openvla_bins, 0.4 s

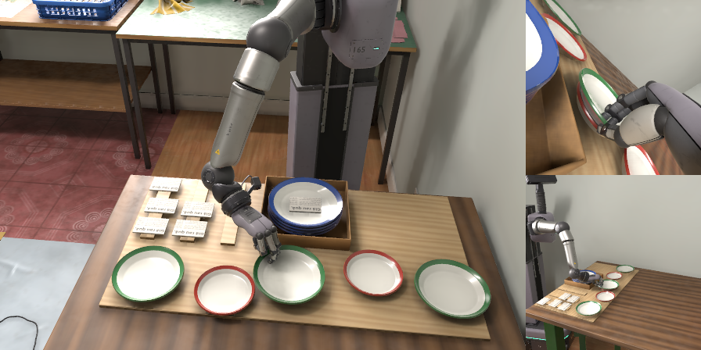R 17 168 1004, 26 91 31, 58 11 -81, 0, tips 12 32 104, 19 43 104, 5 43 105, -8 34 51. Base. Camera 796, 1 -78 -62

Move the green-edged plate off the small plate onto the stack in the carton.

129 120 120 95 145 106 0 128 128 128 128 128 128 128 128 128 128 128 127 128 128 128
